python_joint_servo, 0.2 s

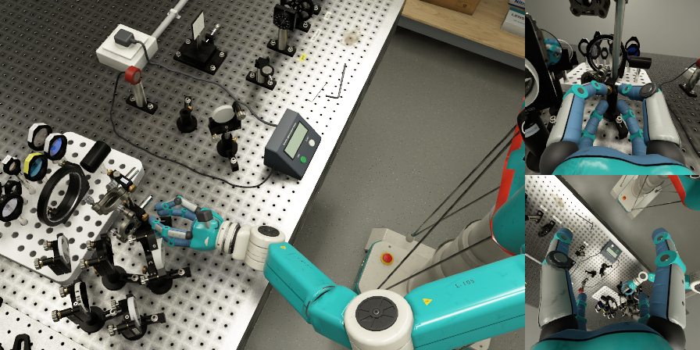R joints 139 20 -92 35 136 -115 -39, 419 -5 504, 0 0 -100, 0 100 0, 126, tips 0 -73 123, 72 0 123, 0 72 123, -72 0 123. L joints 61 57 -89 74 -34 -47 -86, 699 416 95, 99 14 -5, 13 -64 76, 24, tips 0 19 122, 18 0 123, 0 -18 123, -18 0 123. Torso joints 517. Camera 385 696 963, 18 -46 -87, -90 -43 4
right.servo_j([2.421, 0.343, -1.598, 0.618, 2.374, -2.011, -0.678])
right.gripper.move(0.126)
right.move_thumb(0.000, -0.073, 0.123)
right.move_index(0.072, 0.000, 0.123)
right.move_middle(0.000, 0.072, 0.123)
right.move_ring(-0.072, 0.000, 0.123)
left.servo_j([1.058, 0.988, -1.553, 1.294, -0.591, -0.826, -1.500])
left.gripper.move(0.024)
left.move_thumb(0.000, 0.019, 0.122)
left.move_index(0.018, 0.000, 0.123)
left.move_middle(0.000, -0.018, 0.123)
left.move_ring(-0.018, 0.000, 0.123)
torso.move(0.517)

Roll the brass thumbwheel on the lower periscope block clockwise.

right.servo_j([2.420, 0.347, -1.598, 0.629, 2.375, -2.006, -0.674])
left.servo_j([1.060, 1.000, -1.575, 1.240, -0.712, -0.737, -1.374])
left.gripper.move(0.017)
left.move_thumb(0.000, 0.015, 0.120)
left.move_index(0.011, 0.000, 0.120)
left.move_middle(0.000, -0.011, 0.120)
left.move_ring(-0.011, 0.000, 0.120)
torso.move(0.518)
